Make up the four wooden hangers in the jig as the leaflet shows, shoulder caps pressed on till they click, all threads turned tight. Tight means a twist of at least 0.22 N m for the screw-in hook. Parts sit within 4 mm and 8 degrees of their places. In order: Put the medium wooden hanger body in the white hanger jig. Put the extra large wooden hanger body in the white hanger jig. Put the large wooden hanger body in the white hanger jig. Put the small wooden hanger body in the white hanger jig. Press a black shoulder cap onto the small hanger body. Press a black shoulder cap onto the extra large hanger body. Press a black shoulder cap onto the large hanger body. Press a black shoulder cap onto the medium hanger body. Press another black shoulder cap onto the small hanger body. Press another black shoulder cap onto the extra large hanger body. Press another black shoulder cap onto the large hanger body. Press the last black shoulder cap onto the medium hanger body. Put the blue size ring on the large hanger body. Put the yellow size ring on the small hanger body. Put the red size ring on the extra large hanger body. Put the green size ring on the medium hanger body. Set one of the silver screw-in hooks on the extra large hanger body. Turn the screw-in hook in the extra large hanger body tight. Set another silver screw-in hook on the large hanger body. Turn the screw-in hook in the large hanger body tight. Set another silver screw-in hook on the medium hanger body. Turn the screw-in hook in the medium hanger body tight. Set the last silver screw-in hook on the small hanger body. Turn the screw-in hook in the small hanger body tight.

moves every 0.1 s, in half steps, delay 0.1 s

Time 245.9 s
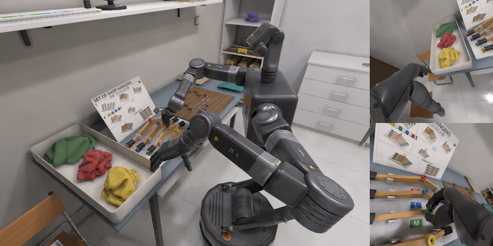C534 R467670494498600503456497589013t515531624i524558625m506561625r490543556l478542551e513601537 L483627370500600500599500483096t515512623i521394624m504394625r487393622l472396602e564595314

R501508502
R501508502
hold
hold
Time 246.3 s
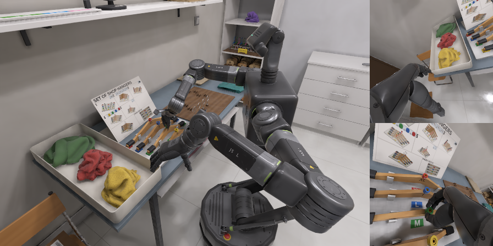C534 R467672494498600503456497590013t515532624i524557625m506561625r490543556l478542551e513602537 L483627370500600500599500483096t515512623i521394624m504394625r487393622l472396602e564595314

Ri498492497m500493497
R501498502t501506499i499496499m500497499
R501496502t500499500i501500500m500501500
Ri500501500
Rt500499500i500502500m500502500
Rt500499500i499503500m500502500
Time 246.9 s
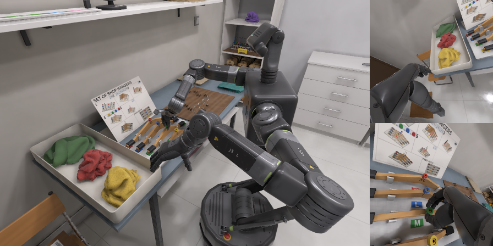C534 R467672494499600503456497589016t515529624i524559626m506563625r490543556l478542551e513602537 L483627370500600500599500483096t515512623i521394624m504394625r487393622l472396602e564595314

Rt500497500i500504500m500503500
Rt500493500i500510500m500506500r500499502l500500502
Rt500495500r500498506l501498505
Rr500499504l500499503
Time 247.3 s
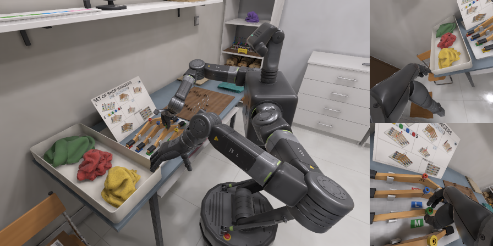C534 R467672494498600503456497590027t515525624i524566626m506567625r490542557l478542552e513602537 L483627370500600500599500483096t515512623i521394624m504394625r487393622l472396602e564595314

R501496502r501497504l501498505
R501482502r501498504
R501462502
R501444502r500500502l500500502e503460501
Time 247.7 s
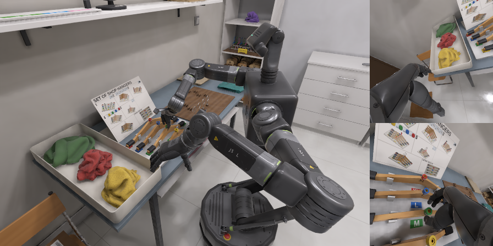C534 R467670494498600503455497589031t515523624i524570626m506569625r491539563l479539558e513602537 L483627370500600500599500483096t515512623i521394624m504394625r487393622l472396602e564595314

R504432502r499500502e504438495
R503436501e506442498
R501452502r500501501e505460497
R501472502r500501501e502480496
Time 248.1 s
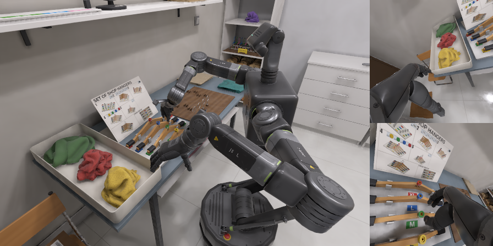C534 R467657493498600503455497589031t515523624i524570626m506569625r490539565l478539559e514591538 L483627370500600500599500483096t515512623i521394624m504394625r487393622l472396602e564595314

Re501492497
R502498503
hold
hold
R501498502 B500502500
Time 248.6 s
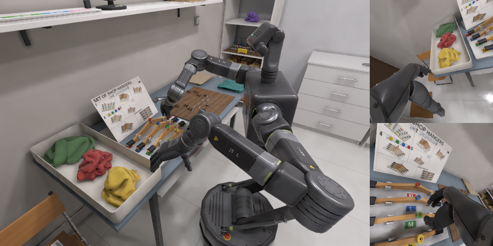C534 R467655494498600503456497590031t515523624i524570626m506569625r490540566l478539559e515589538 L483627370500600500599500483096t515512623i521394624m504394625r487393622l472396602e564594314

B502509500
B504520499
B506532499
B508542498
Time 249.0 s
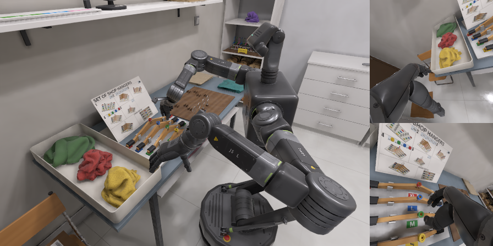C534 R466655491498600502456497590031t515523624i524570626m506569625r490540566l478539559e513589534 L482627367500600500599500483096t515512623i521394624m504394625r487393622l472396602e563594310

B510549498
B510552498
B510554498
B510552498
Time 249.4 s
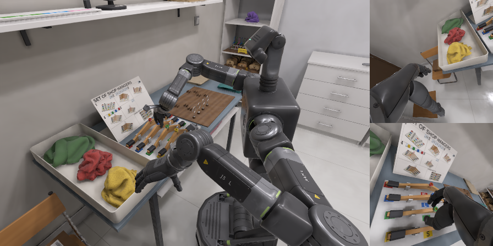C534 R459655471498600503456497590031t515523624i524570626m506569625r490540566l478539559e506589514 L473627347500600500598500482096t515512623i521394624m504394625r487393622l472396602e554594290

B509547499
B507539499
B506529499
B504518499
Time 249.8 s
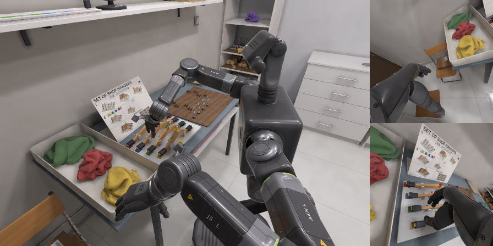C534 R451655451499600503456496590031t515523624i524570626m506569625r490540566l478539559e499589495 L465628327500600501598500482096t515512623i521394624m504394625r487393622l472396602e546594271

hold
hold
hold
hold
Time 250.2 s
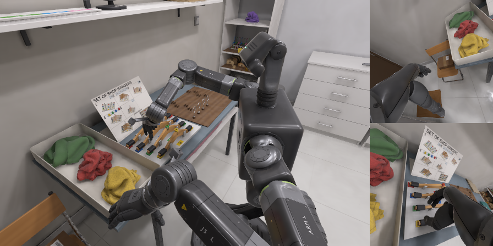C534 R450655448499600503457497590031t515523624i524570626m506569625r490540566l478539559e498589492 L463627324500600500598500482096t515512623i521394624m504394625r487393622l472396602e543595266

hold
hold
hold
hold
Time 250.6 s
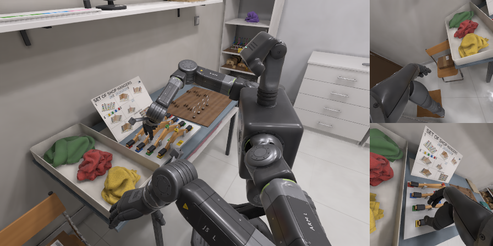C534 R450655447499600503457497590031t515523624i524570626m506569625r490540566l478539559e497589491 L463627323500600500598500482096t515512623i521394624m504394625r487393622l472396602e544594266

R502498503
Rt500499500i500502500m500499499 L501498502
Rt500491502i499512502m499489492
Rt500478502i496524502m499481477
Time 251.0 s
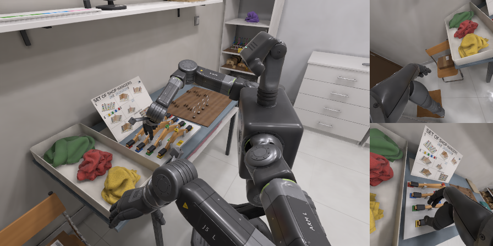C534 R450655448498600503457497590032t515523624i524570626m506569625r490540566l478539559e497589491 L463627324500600500598500482096t515512623i521394624m504394625r487393622l472396602e544594266

Rt501472500i494526499m500477460
Rt501474497i493522496m501486461
hold
Rt500493498m501499490
